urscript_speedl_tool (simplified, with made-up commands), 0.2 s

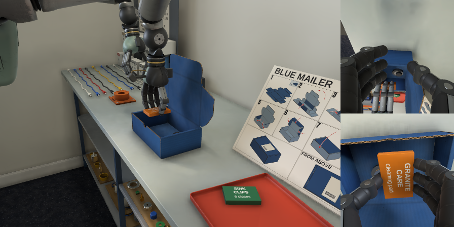R -45 348 881, 0 100 -1, -49 1 87, 44, tips 0 -31 144, 23 31 147, 0 31 146, -23 31 147. L -129 284 1104, 15 94 -30, 89 0 46, 29, tips 0 24 145, 23 -23 146, 0 -23 147, -23 -23 146. Base. Camera 1265, 0 39 92, 100 0 0

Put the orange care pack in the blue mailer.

right: speedl(in_tool([-0.004, 0.072, 0.187, 0.01, 0.01, -0.04]), a=5)
right: rq_move(196)
right: set_thumb([0.000, 0.000, 0.000])
right: set_index([0.000, 0.000, 0.000])
right: set_middle([0.000, 0.000, 0.000])
right: set_ring([0.000, 0.000, 0.000])
left: speedl(in_tool([0.000, 0.000, 0.000, 0.00, 0.00, 0.00]), a=5)
left: rq_move(195)
left: set_thumb([0.000, 0.000, 0.000])
left: set_index([0.000, 0.000, 0.000])
left: set_middle([0.000, 0.000, 0.000])
left: set_ring([0.000, 0.000, 0.000])
set_base([0.000, 0.000, 0.00])
